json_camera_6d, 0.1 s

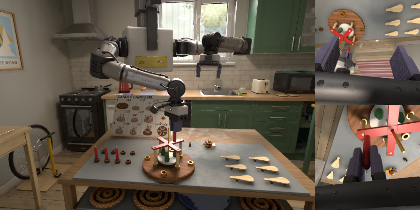R 78 99 775, 1 97 24, -56 -19 81, 13. L 261 -152 936, -6 99 15, 90 12 -42, 90. Base. Camera 1360, -1 -97 -23
{"right": {"position": [0.078, 0.099, 0.775], "rotation": [-0.832, 0.145, -0.536, -0.555, -0.191, 0.809], "gripper": 0.013}, "left": {"position": [0.261, -0.152, 0.936], "rotation": [0.427, -0.111, 0.897, 0.902, 0.119, -0.415], "gripper": 0.090}, "base": [0.000, 0.000, 0.000]}

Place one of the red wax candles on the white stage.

{"right": {"position": [0.127, 0.128, 0.793], "rotation": [-0.841, 0.135, -0.524, -0.541, -0.184, 0.821], "gripper": 0.007}, "left": {"position": [0.261, -0.151, 0.937], "rotation": [0.427, -0.111, 0.897, 0.902, 0.119, -0.415], "gripper": 0.090}, "base": [0.000, 0.000, 0.000]}
